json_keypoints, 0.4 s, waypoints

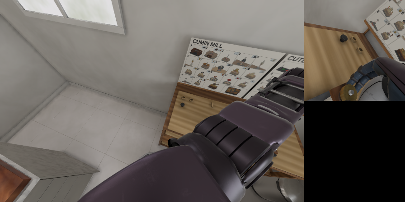R 97 -484 121, 0 0 -100, 94 -33 0, 19, tips 12 22 104, 21 55 105, 5 53 105, -8 36 47, -18 36 43. Base. Head -30 57. Camera 109 -41 765, 47 -27 -84, -50 -87 0
{"arm": {"points": [96.2, -484.6, 241.5, 77.9, -477.9, 121.5, 115.2, -490.8, 121.5], "thumb": [11.8, 21.8, 104.3], "index": [20.6, 54.8, 105.4], "middle": [5.2, 52.9, 105.0], "ring": [-8.3, 35.9, 47.2], "little": [-18.2, 35.6, 43.0]}, "base": [0.0, 0.0, 0.000], "head": [-0.520, 0.999]}

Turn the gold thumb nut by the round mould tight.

{"arm": {"points": [97.1, -482.5, 242.0, 86.1, -477.6, 122.0, 109.1, -486.7, 122.0], "thumb": [21.7, 43.4, 96.9], "index": [18.1, 42.3, 101.4], "middle": [4.9, 44.1, 101.6], "ring": [-8.5, 35.4, 46.6], "little": [-17.8, 35.1, 43.0]}, "base": [-0.1, -0.1, 0.000]}
